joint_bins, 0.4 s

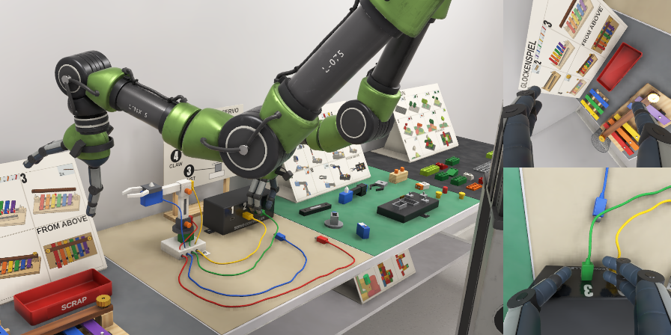R joints 27 14 65 -35 -74 -90, 475 -477 65, 5 9 -99, 31 95 10, 45, tips 0 -32 145, 12 30 147, -12 30 146. L joints -7 32 76 5 -112 8, 716 130 300, 57 -7 -82, -82 -2 -57, 126, tips 0 75 145, 12 -74 147, -12 -74 147. Torso joints 816. Base. Camera 77 1032 706, 26 -91 -32, -95 -29 5

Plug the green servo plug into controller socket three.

112 90 175 116 92 168 90 128 129 128 128 127 128 128 127 128 128 128 128 128 128 128 255 128 128 128 128 128 128 128 128 128 128 128 128 128
